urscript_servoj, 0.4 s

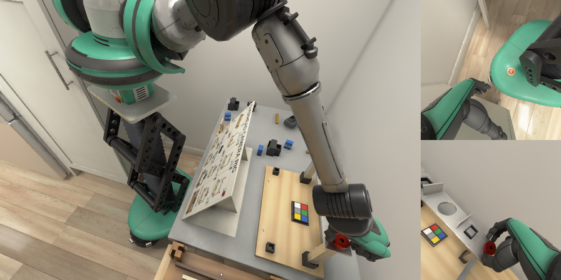R joints 38 131 -113 92 51 14 75, 3 -750 1019, -1 -1 -100, 60 -80 1, 35, tips 15 22 125, 24 72 125, 7 72 126, -10 40 66, -21 39 60. L joints 0 8 -4 20 32 -27 -38, 70 271 516, -64 5 -76, -74 23 64, 96, tips 15 12 123, 21 -106 124, 4 -106 125, -13 -107 122, -28 -104 102. Torso joints 411. Base. Camera -311 -604 1484, 54 44 -72, 65 -76 3
servoj([0.6714, 2.2815, -1.9749, 1.6004, 0.8981, 0.2391, 1.3072]) # right
rq_move(162) # right
set_thumb([0.015, 0.022, 0.125]) # right
set_index([0.024, 0.072, 0.125]) # right
set_middle([0.007, 0.072, 0.126]) # right
set_ring([-0.010, 0.040, 0.066]) # right
set_little([-0.021, 0.039, 0.060]) # right
servoj([-0.0027, 0.1391, -0.0617, 0.3540, 0.5537, -0.4625, -0.6665]) # left
rq_move(0) # left
set_thumb([0.015, 0.012, 0.123]) # left
set_index([0.021, -0.106, 0.124]) # left
set_middle([0.004, -0.106, 0.125]) # left
set_ring([-0.013, -0.107, 0.122]) # left
set_little([-0.028, -0.104, 0.102]) # left
set_torso([0.411])
set_base([0.000, 0.000, 0.0000])

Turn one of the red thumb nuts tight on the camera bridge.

servoj([0.6869, 2.0371, -2.1399, 1.1036, 0.5710, 1.0150, 1.0570]) # right
rq_move(161) # right
set_index([0.024, 0.071, 0.125]) # right
set_middle([0.007, 0.073, 0.126]) # right
set_ring([-0.010, 0.041, 0.066]) # right
set_little([-0.021, 0.039, 0.059]) # right
servoj([0.0000, 0.1389, -0.0615, 0.3501, 0.5545, -0.4616, -0.6680]) # left
